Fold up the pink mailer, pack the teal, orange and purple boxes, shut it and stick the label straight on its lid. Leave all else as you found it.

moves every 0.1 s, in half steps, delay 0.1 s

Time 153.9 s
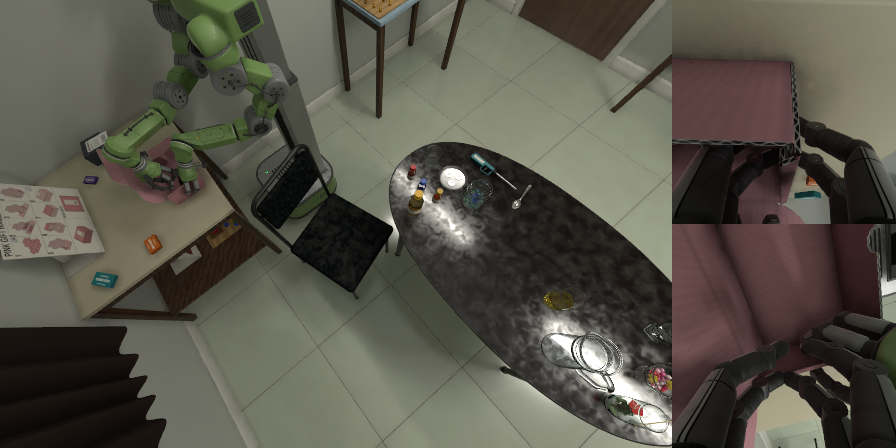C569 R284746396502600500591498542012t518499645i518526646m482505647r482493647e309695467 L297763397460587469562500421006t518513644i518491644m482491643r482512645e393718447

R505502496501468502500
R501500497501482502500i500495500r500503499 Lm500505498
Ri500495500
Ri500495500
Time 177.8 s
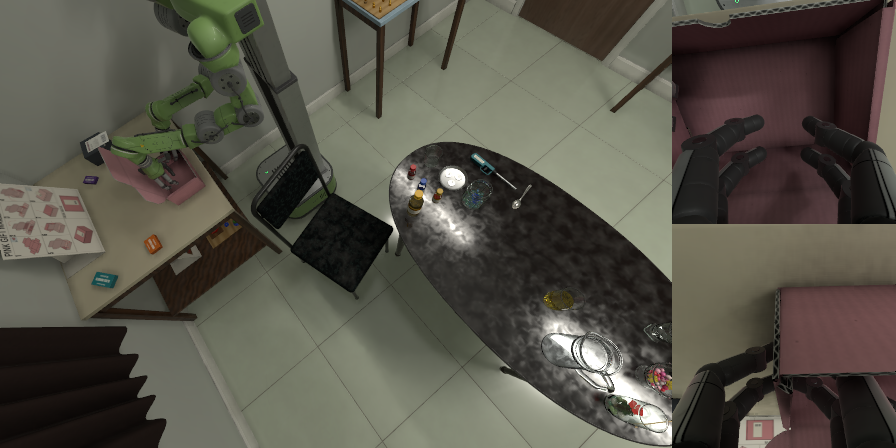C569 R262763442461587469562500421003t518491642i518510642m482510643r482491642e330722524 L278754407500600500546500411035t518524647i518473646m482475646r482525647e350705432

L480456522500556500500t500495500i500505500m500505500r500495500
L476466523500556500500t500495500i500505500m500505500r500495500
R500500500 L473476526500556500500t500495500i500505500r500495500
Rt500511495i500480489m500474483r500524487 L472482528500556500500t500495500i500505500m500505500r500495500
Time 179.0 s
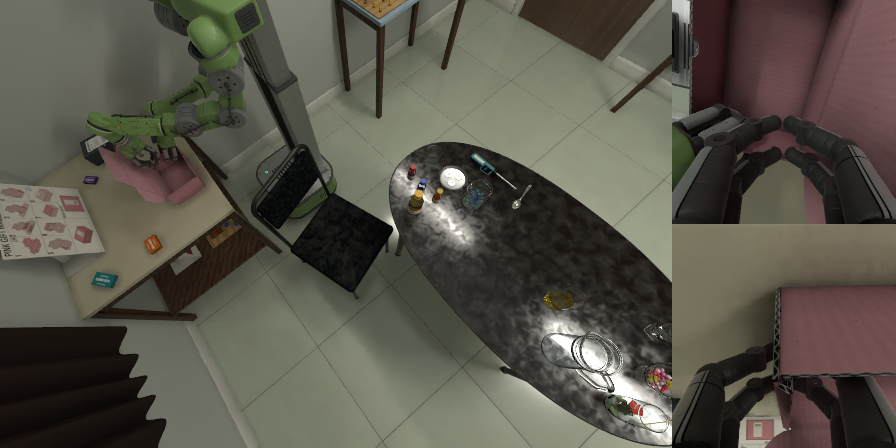C569 R262763442461587469562500421003t518491642i518510642m482509643r482491642e330722524 L260744425501600500436500423001t518507647i518489647m482490647r482509647e334699437

L484512522501528502500i500505500m500504500
Lt500488494i500517492m500517492r500483491
L501500502t500485492i500520489m500520489r500478488
L504500501500500500500t500492496i500510495m500510495r500489495
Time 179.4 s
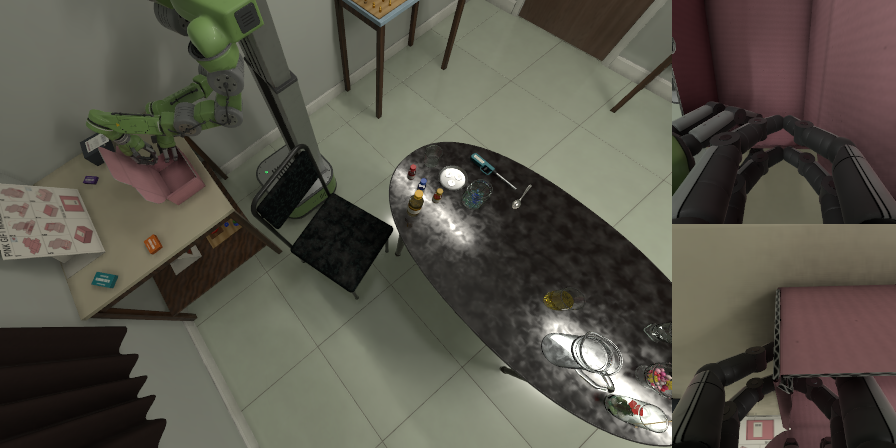C569 R262763442461587469562500421003t518491642i518510642m482509643r482491642e330722524 L256746430500600500421500439000t518505647i518493647m482494647r482506647e331700439

Lt500497499i500504498m500504498r500494498
Li500504498r500495498
L502498499i500504498m500504498
R504498501 Lt500497498
L504500499
Rt500512494i500477486m500469478r500527484 L504500499r500495497
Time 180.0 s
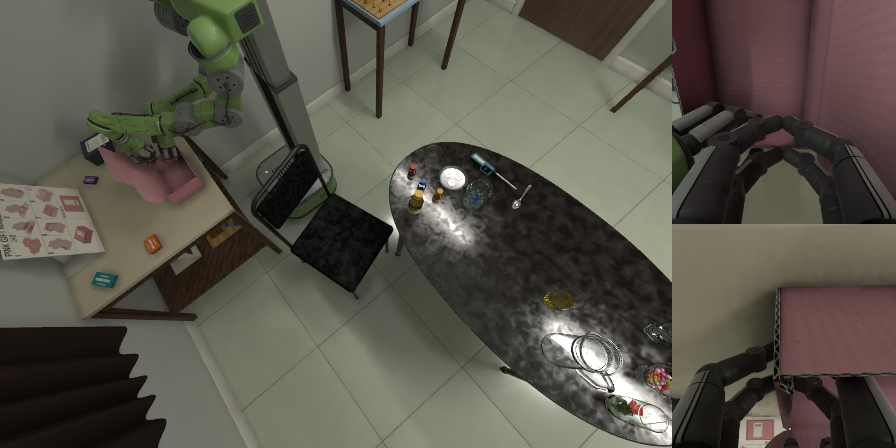C569 R262763442461587469562500421003t518491642i518510642m482509643r482491642e330722524 L256746430500600500421500439000t518505647i518492647m482493647r482506647e331700439

R503498501t500506498i500485492m500476485r500519490
Rm500477485 Li500504498
Rt500504499i500489494m500481488r500515493 Lt500498499m500504498
Rt500501500i500494497m500486492r500510496 Lt500498498
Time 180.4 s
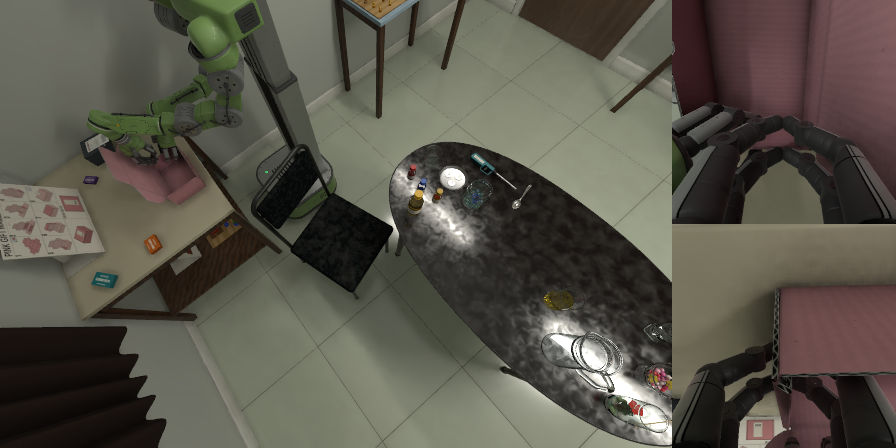C569 R263763442461587469562500421004t518490643i518510642m482509643r482490642e330722525 L256746429500600500421500439000t518505646i518492647m482493647r482506646e331700439

Rt500498501i500498499m500489494r500507498
Rt500496501i500501500m500492495r500504499
Rt500496502i500502501m500493497r500503500 Lr500496498
Rt500499500i500501500m500499500r500502499 Lt500497499
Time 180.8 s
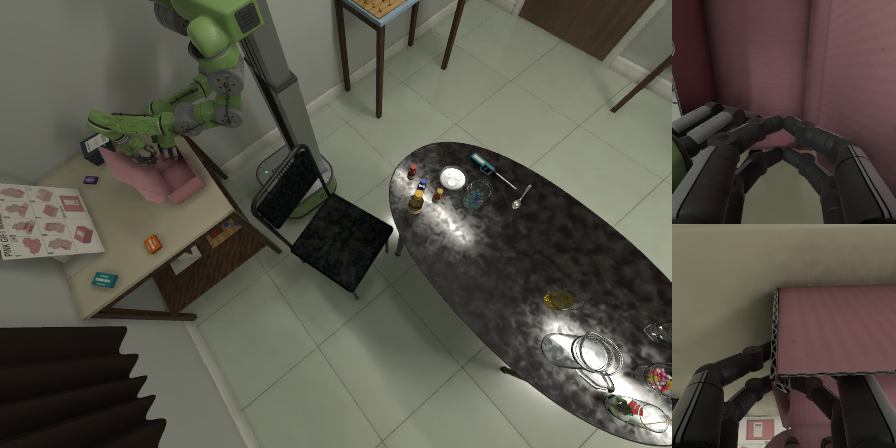C569 R263763442461587469562500421008t518487644i518511643m482510643r482489643e330722525 L256746429500600500421500439000t518505646i518492646m482493646r482506646e331700439

hold
Rt500502498i500499499m500498499r500504498
Rt500506498i500493498m500491497r500510497e499488498 Lm500503498
Rt500504500i500495500m500493499r500507499 L504508499
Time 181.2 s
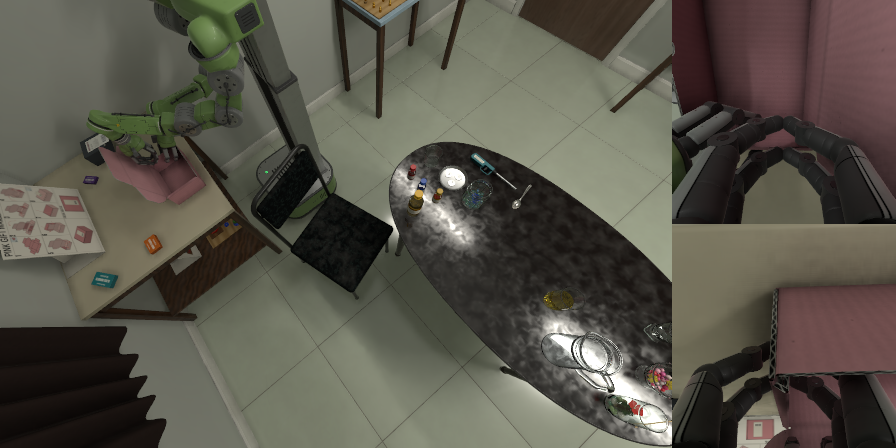C569 R263763442461587469562500421010t518486644i518512643m482511643r482488643e330722525 L256746429500600500421500439000t518505646i518492646m482493646r482506646e331700439

Rt500501501i500499501m500497500r500504500 L506518500
L508524499
Rt500501500i500498499m500495498r500505499 L504518499
Rt500501500i500499500m500496499r500504499 L502520499
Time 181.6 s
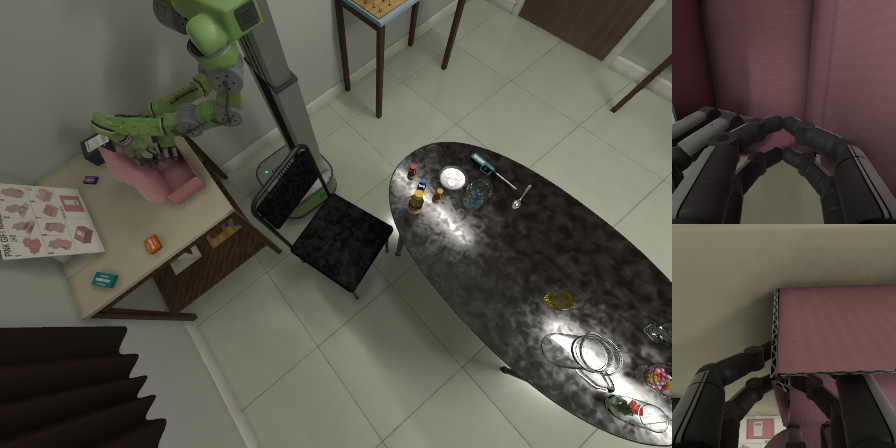C569 R263763442461586469562500421008t518488644i518512644m482511644r482489644e330721525 L257749429500600500421500439000t518505646i518492646m482492646r482505646e332701439

Ri500499499r500505498 L503524501t500498499
Rt500502499i500498499m500495498r500506497 L503530501i500503499
Rt500503499i500496498m500493497r500508497 L504534501
L504532501
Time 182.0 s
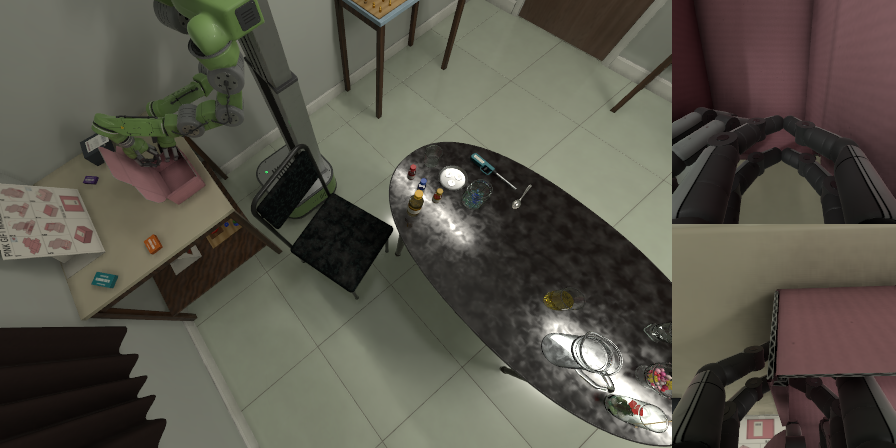C569 R263763442461586469562500421007t518488645i518511644m482511645r482488644e330721525 L256750429498600501421499439000t518505646i518492646m482491645r482504645e332702438

hold
L504530501t500495497i500507496m500509498r500494498
Lt500483491i500524486m500525488r500477488
Lt500473482i500537473m500538475r500464474
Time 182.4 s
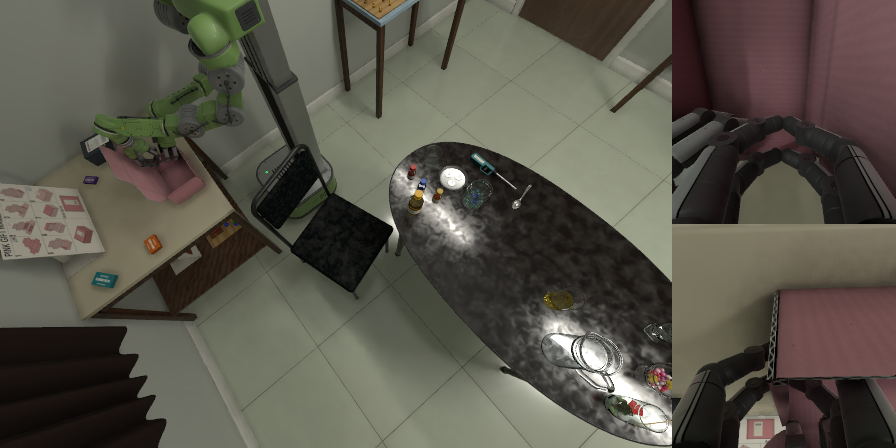C569 R263763442460586469562500421006t518488645i518511643m482510644r482489645e330721525 L256751429498600501421499439000t518505645i518493646m482492644r482504644e332703438

Lt500471480i500540470m500541472r500461471
Rt501505498i500495498m500491496r500511495
Rt501513493i500482491m500479488r500523487 L505512503t500472481r500462472
Rt500523486i500470481m500467477r500535476 L505494503
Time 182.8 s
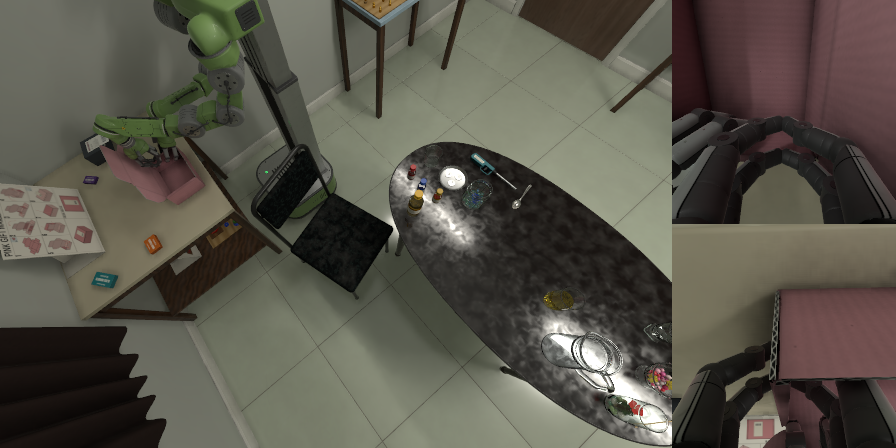C569 R263763442461586469562500421006t518489644i518511643m482510644r482489644e330721525 L256751429498600501421499439000t518503645i518494645m482494643r482503643e332703438

Rt500523486i500468479m500465476r500536475 L503476503i500540470m500540472r500461471
Rt500519489i500472483m500469480r500532480 L504460501t500472481
Rt500515492i500478488m500474485r500526485 L528454482501484504500t500479487i500533478m500532479r500468478
Rt500513494i500480490m500476487r500524487 L556462460503464509500t500498496i500511493m500510493r500491493
